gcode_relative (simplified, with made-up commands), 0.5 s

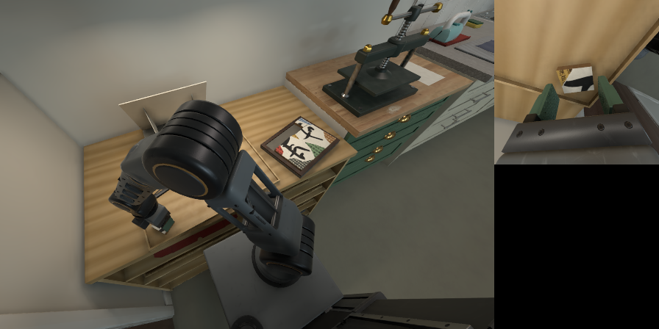R 332 292 52, 0 0 -100, -79 -62 0, 66. Base. Head -27 54. Camera 5 133 666, 52 -27 -81, -46 -89 0

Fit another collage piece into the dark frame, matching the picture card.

G91 G1 X-0.1 Y0.2 Z-24.0
